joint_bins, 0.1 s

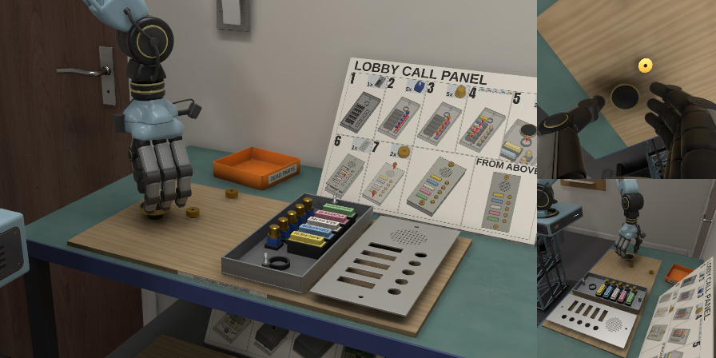R joints -35 38 -43 121 41 37 85, 602 -5 63, -1 -2 -100, -52 -85 2, 72, tips 0 -49 176, 30 46 178, 0 46 178, -30 46 178. Torso joints 529. Camera -432 -747 557, 84 41 -35, 44 -90 1

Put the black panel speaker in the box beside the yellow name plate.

129 129 129 128 129 127 127 121 128 128 128 128 128 128 128 128 128 128 128 128 128
